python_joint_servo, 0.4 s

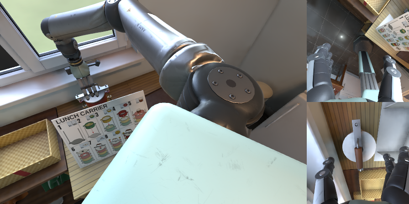R joints 96 33 -118 60 -71 17 -29, 650 -349 1024, 0 -1 -100, -84 54 0, 126, tips 0 -72 146, 23 98 133, 0 73 147, -23 96 134. L joints 148 32 -124 115 -72 44 -105, 452 177 1317, 0 0 -100, 0 -100 0, 126, tips 0 76 145, 23 -74 147, 0 -74 147, -23 -74 147. Torso joints 881. Base. Head -60 54. Camera 93 -64 1598, 29 -51 -81, -87 -50 0
right.servo_j([1.679, 0.574, -2.068, 1.041, -1.236, 0.289, -0.504])
right.gripper.move(0.126)
right.move_thumb(0.000, -0.072, 0.146)
right.move_index(0.023, 0.098, 0.133)
right.move_middle(0.000, 0.073, 0.147)
right.move_ring(-0.023, 0.096, 0.134)
left.servo_j([2.592, 0.564, -2.162, 2.007, -1.254, 0.760, -1.833])
left.gripper.move(0.126)
left.move_thumb(0.000, 0.076, 0.145)
left.move_index(0.023, -0.074, 0.147)
left.move_middle(0.000, -0.074, 0.147)
left.move_ring(-0.023, -0.074, 0.147)
torso.move(0.881)
base.move(0.000, 0.000, 0.000)
head.move(-1.046, 0.944)

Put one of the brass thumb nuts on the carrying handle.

right.servo_j([1.687, 0.687, -2.054, 1.131, -1.235, 0.246, -0.470])
right.gripper.move(0.114)
right.move_thumb(0.000, -0.066, 0.145)
right.move_index(0.023, 0.103, 0.129)
right.move_middle(0.000, 0.063, 0.147)
right.move_ring(-0.023, 0.103, 0.130)
left.servo_j([2.593, 0.564, -2.160, 2.009, -1.254, 0.760, -1.830])
